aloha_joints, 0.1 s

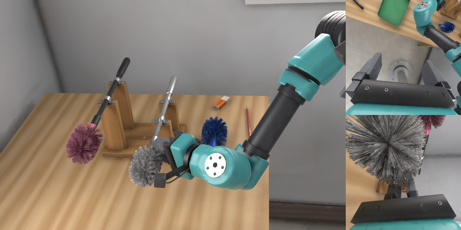R joints -18 76 68 -122 72 39, 885 -3 918, 81 -56 -16, 18 -2 98, 14. L joints -22 5 126 -43 37 -129, 513 192 1144, 44 -5 -90, 1 -100 7, 94. Camera 730 769 1575, 12 -80 -59, -99 -7 -10
[-0.389, 0.095, 2.201, -0.747, 0.639, -2.244, 1.00, -0.317, 1.320, 1.194, -2.128, 1.255, 0.681, 0.15]

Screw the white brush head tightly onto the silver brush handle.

[-0.389, 0.095, 2.201, -0.747, 0.639, -2.244, 1.00, -0.315, 1.322, 1.191, -2.133, 1.256, 0.683, 0.26]
